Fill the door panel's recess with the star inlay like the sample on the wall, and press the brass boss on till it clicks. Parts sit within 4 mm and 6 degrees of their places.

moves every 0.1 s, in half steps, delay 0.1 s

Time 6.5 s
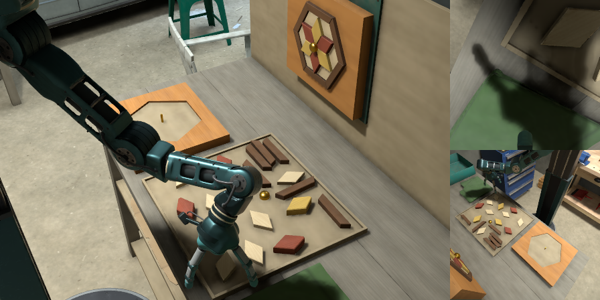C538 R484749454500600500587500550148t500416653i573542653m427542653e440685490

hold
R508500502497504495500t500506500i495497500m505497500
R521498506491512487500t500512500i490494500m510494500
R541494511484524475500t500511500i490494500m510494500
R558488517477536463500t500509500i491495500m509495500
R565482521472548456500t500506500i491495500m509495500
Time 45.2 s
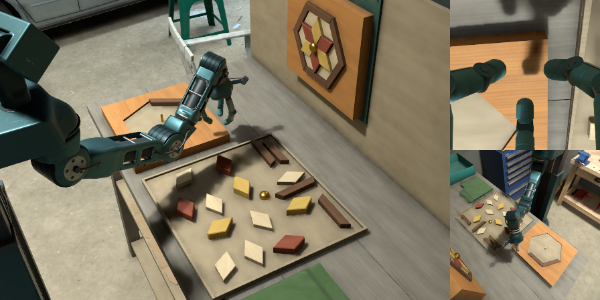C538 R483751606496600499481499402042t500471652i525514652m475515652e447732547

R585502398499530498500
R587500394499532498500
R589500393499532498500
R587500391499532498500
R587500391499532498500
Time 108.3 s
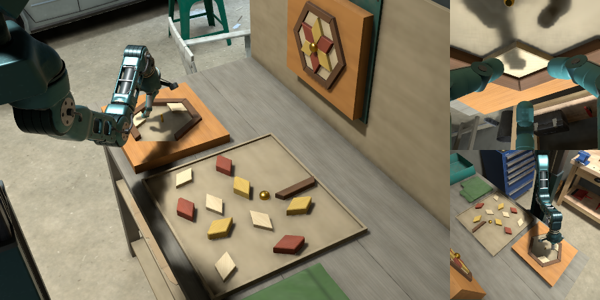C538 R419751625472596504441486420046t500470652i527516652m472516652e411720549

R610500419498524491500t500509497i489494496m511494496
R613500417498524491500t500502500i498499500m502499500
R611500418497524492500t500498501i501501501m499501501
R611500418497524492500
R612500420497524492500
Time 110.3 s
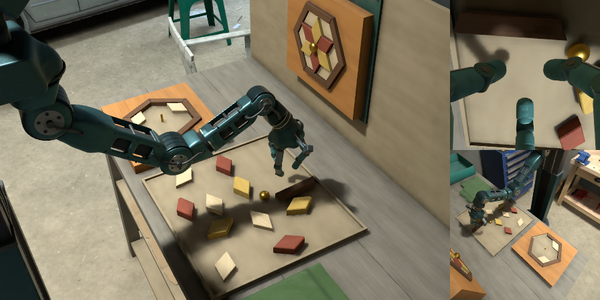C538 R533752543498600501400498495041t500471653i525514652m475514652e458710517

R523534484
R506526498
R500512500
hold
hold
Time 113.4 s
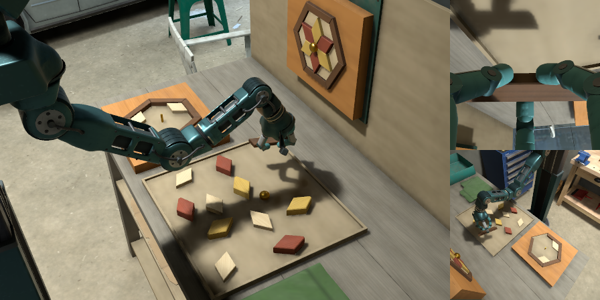C538 R518744574491585552413469537029t500478651i518510651m478513652e452714522

R432458594547554537500
R435458586542556541500
R438460577539558543500
R443462567536558546500
R444468559531558547500
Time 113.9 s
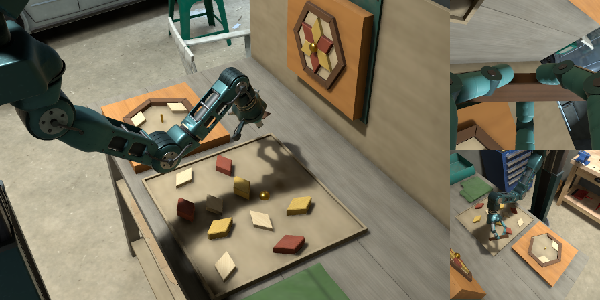C538 R501733597502557582454428552029t500478651i518510651m478513652e443720527

R448476551525558549500
R452482543522558551500
R453492534518560552500
R454500529514560553500
R454506523511560553500
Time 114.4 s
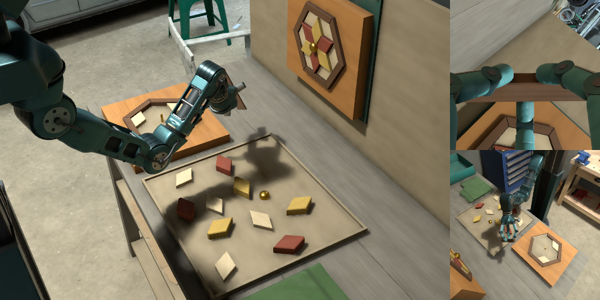C538 R488728609525546585516411543029t500478651i518510651m478513652e436723531

R456512519509560554500
R455520517506560553500
R453524514501560553500
R445532508496558554500i496498498
R437538501492558555500
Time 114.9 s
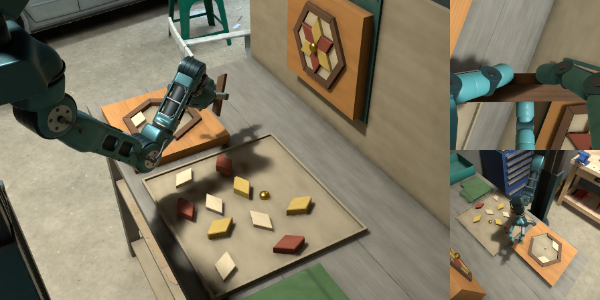C538 R476733613543559569571431514029t500478651i518510651m478513652e429724535

R428544496486556557500
R421544490480554556500
R415544485475554555500
R407542482472552555500
R400536479468552553500
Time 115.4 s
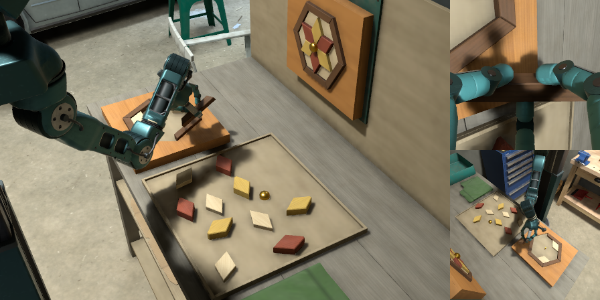C538 R456745610534587536594472480029t500479651i518510651m478513652e423724539

R396532477465550553500
R400526479466546547500
R412526482470540539500
R442530487480526526500
R471534492490514513500
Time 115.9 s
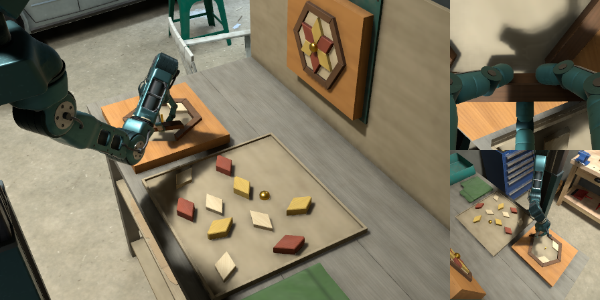C538 R431753604504600502585498447029t500479651i518510651m478513652e418725541

R492524496497504505500
hold
hold
hold
R501502502497500500500
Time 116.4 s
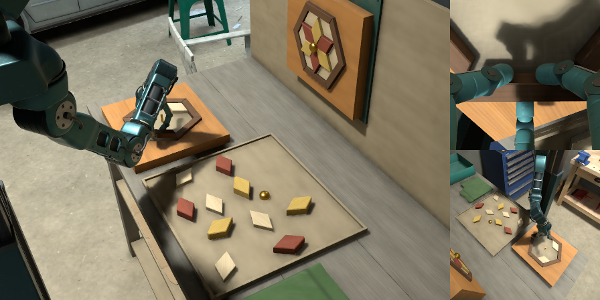C538 R429757604500600499583500445029t500479651i518510651m478513652e417725540

R500504503494502499500
R500510503
R500514503
R500514503
R499510506
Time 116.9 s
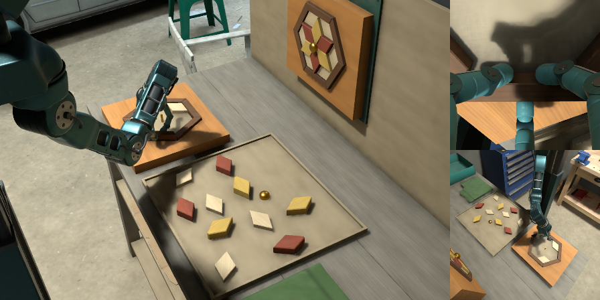C538 R429759604500600496583498444029t500479651i518510651m478513652e417725541

R501506507
R501504507
R499508506
R500512503
R500508497
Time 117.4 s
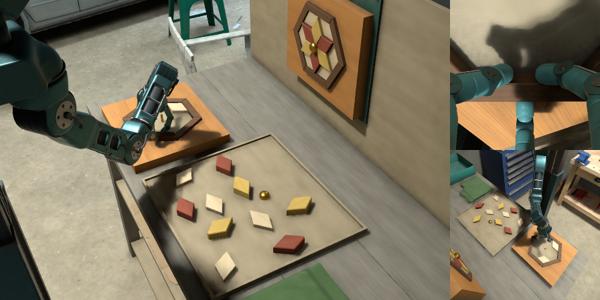C538 R429761606500600496583498444029t500479651i518510651m478513652e417725541

R501504494
R501500494
hold
hold
hold
Rt500501500i498499500m504498499
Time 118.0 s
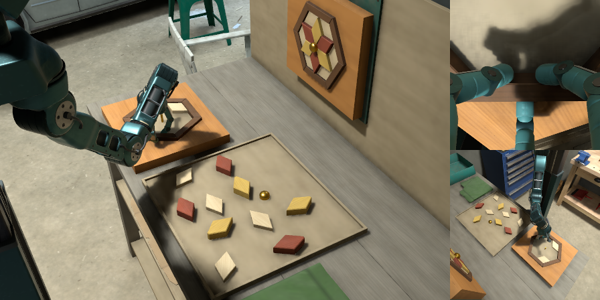C538 R429762605500600497583498444029t500479651i518510651m478513652e417725541

Rt500501500i499500500m501500500
Rt500499500i501500500m499500500
Rt500498500i502501500m499501500
Rt500497500i502501500m498501500
Rt500497500i503502500
hold
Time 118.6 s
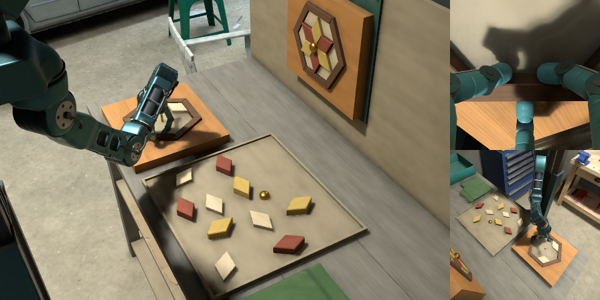C538 R429762605500600496583498444034t500476651i520511651m475514653e417725541

hold
Rm501500500
hold
hold
R498498497504500499500
